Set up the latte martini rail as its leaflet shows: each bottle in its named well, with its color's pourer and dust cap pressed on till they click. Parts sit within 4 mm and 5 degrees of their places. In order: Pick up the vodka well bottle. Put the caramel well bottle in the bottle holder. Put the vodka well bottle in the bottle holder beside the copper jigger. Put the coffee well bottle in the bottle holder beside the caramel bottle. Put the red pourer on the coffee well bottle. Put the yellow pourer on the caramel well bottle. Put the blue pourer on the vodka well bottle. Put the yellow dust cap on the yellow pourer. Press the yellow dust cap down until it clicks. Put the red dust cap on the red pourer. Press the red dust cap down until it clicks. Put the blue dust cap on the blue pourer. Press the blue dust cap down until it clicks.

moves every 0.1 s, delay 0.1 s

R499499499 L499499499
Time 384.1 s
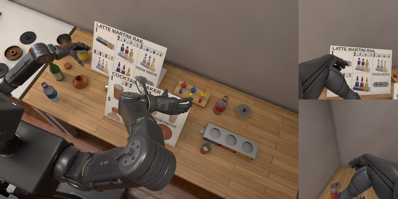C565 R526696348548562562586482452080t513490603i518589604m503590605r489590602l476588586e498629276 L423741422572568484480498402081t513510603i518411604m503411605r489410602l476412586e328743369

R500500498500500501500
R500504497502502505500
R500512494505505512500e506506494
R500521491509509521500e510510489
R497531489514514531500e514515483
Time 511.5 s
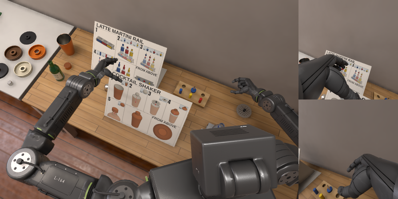C565 R597752389426564520525500597026t513513604i513566605m505536562r491534555l482533550e651709286 L465710383574564521527500404081t513510603i518411604m503410605r489410602l477412586e413680282

B505492532
B503496516
hold
hold
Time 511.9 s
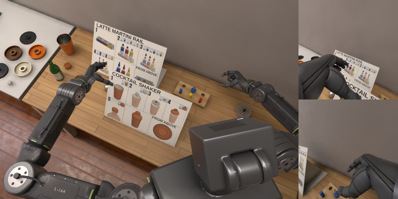C565 R588752395425564514518500598026t513513604i513566605m505536562r491534555l482533550e650709300 L457710379572564527535500406081t513510603i518411604m503410605r489410602l477412586e413679272

hold
hold
hold
R506503501500499500500
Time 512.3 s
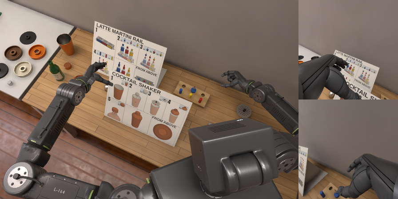C565 R588751395425564514518500598026t513513604i513566605m505536562r491534555l482533550e650709300 L457710379572564527535501406081t513510603i518411604m503410605r489410602l477412586e413680273

R511508502500498499500
R514519506500495498500
R513530511500493497500e498496524
R503542515500490496500e481521523
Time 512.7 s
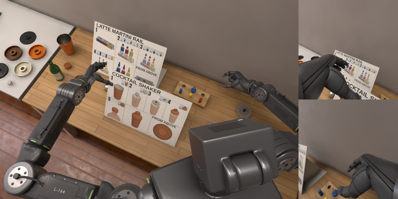C565 R591755396425565511514500599026t513513604i513566605m505536562r491534555l482533550e651706302 L457710379572564527535501406081t513510603i518411604m503410605r489410602l477412586e413680273

R490549517500487496500
R478553517500486496500
R471554517500486496500
R469554517500488496500
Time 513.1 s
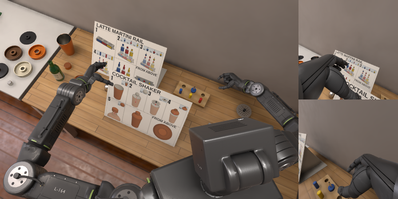C565 R589770402426568502502500600026t513513604i513566605m505536562r491534555l482533550e643715309 L458710379572564527535500406081t513510603i518411604m503410605r489410602l477412586e413679273

R469554517500491497500
R471549516500494497500
R474544514
R480534511
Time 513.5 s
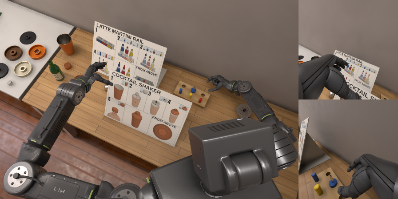C565 R579787407428569494492500600026t513513604i513566605m505536562r491534555l482533550e626727318 L457710379572564527535500406081t513510603i518411604m503410605r489410602l477412586e413679273

R485526508
R491515504
hold
R499502500
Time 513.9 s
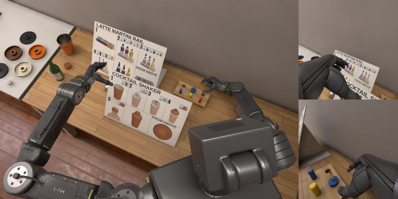C565 R575795410429570494491500600026t513513604i513566605m505536562r491534555l482533550e615730324 L457710379572564527535500406081t513510603i518411604m503410605r489410602l477412586e413679272

hold
hold
hold
R494503499500500502500
R489508498499500504500
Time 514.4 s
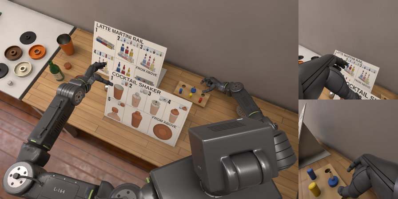C565 R575796410429571494491500600026t513513604i513566605m505536562r491534555l482533550e614730324 L457710379572564527535500406081t513510603i518411604m503410605r489410602l477412586e413679272

R483512498499500506500
R480513498499500507500
R480513497
R481511497500500503500
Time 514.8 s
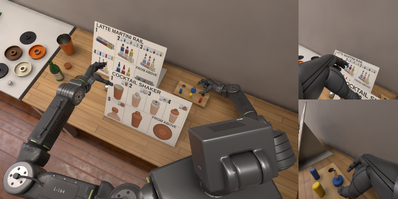C565 R569799409425566493491500600026t513513604i513566605m505536562r491534555l482533550e609731327 L457710379572564527535500406081t513510603i518411604m503410605r489410602l477412586e413679272

R484510497
R486509498
R490506498
hold
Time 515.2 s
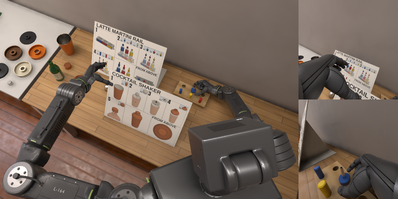C565 R564803409424565493491500600026t513513604i513566605m505536562r491534555l482533550e603732329 L457710379572564527535501406081t513510603i518411604m503410605r489410602l477412586e413679272

hold
hold
hold
Rt500505500i500495500
hold
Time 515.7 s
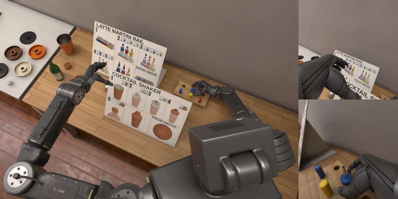C565 R563803409424565493491500600026t513513604i513566605m505536562r491534555l482533550e601732329 L457710379572564527535500406081t513510603i518411604m503410605r489410602l477412586e413679272

Ri500495500
Rt500504500i500495500
Rt500503500i500495500
Rt500503500
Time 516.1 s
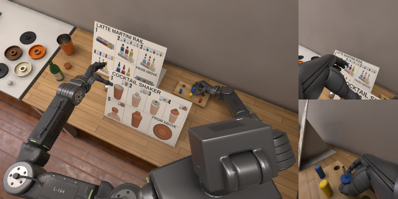C565 R563803409424565493491500600018t513518604i513561605m505536562r491534555l482533550e601732329 L457710379572564527535500406081t513510603i518411604m503410605r489410602l477412586e413679272

Rt500504500i500501500
hold
Rt499500500i500498500
Rt500503499i501491498
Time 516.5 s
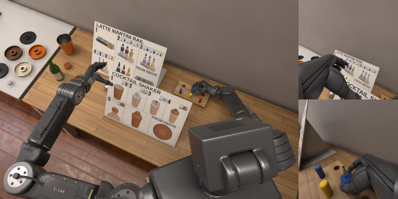C565 R563803409424565493491500600015t513521604i513562606m505536562r491534555l482533550e601732329 L457710379572564527535500406081t513510603i518411604m503410605r489410602l477412586e413679272

Rt500507498i501487497m500500497r500500497l500500498
Rt501509498
Rt501510498
Rm500500497r500500498l501500498
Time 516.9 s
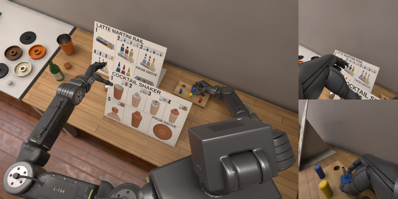C565 R563803409424565493491500600014t513521604i512558605m505536559r491534553l482533548e601732329 L457710379572564527535500406081t513510603i518411604m503410605r489410602l477412586e413679272

Rr500500498
Rm500500497r500500498l501501498
hold
Rm500500497r500500498l500500498
hold
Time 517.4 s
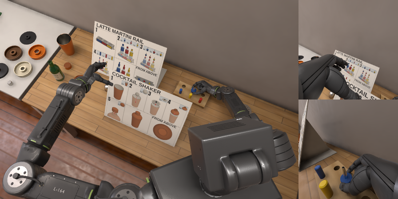C565 R563803409424565493491500600014t513521604i512558605m505537555r492534550l482534545e601732329 L457710379572564527535500406081t513510603i518411604m503410605r489410602l477412586e413679272

R501495499
R501487499m500501499r500501498l500501498
R501476499
R501466498
R501460496e538496483
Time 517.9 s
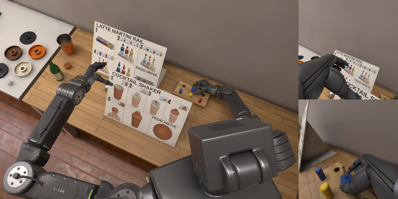C565 R563800409424565493491501600014t513521604i512558605m505537553r492534548l482535543e604733327 L457710379572564527535500406081t513510603i518411604m503410605r489410602l477412586e413679272

R500456494e541491485
R499451489m500500499r500501499e546486485
R499444483e551479485
R501442472e555473481
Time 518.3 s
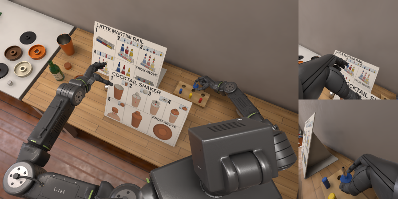C565 R564788408425565493492500600014t513521604i512558605m505537553r492535548l482535543e617731322 L457710379572564527535500406081t513510603i518411604m503410605r489410602l477412586e413679272

R505445460500497502500e557468477
R509453449500496502500e554466472
R514463440500494502500
R517471435500493501500
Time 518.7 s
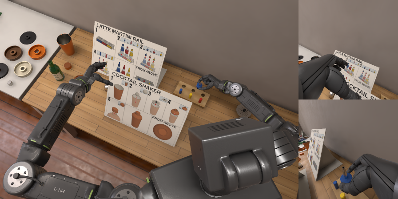C565 R565771398424565493491500600014t513521604i512558605m505537552r492535547l482535543e635721315 L457710379572564527535500406081t513510603i518411604m503410605r489410602l477412586e413680272

R519476433500493501500
R519478433500493501500
R520479433500493501500
R520479433500493500500
